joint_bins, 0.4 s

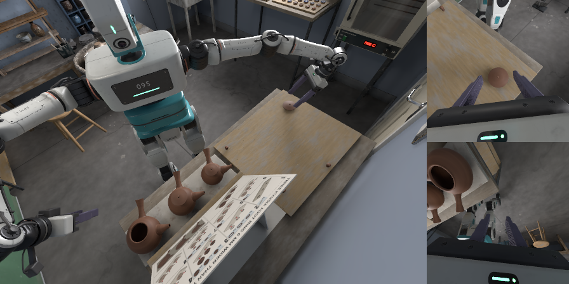R joints 115 44 -124 70 -52 102 37, 450 -327 197, -41 13 -90, -30 -96 -1, 45. L joints 68 84 -88 30 -64 107 -163, 208 678 75, -15 -48 -86, -95 30 0, 88. Torso joints 368. Base. Camera 766 72 836, -53 13 -84, 37 93 -9

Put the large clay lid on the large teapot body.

128 128 128 128 128 128 128 90 124 127 127 130 132 124 127 176 128 128 128 128
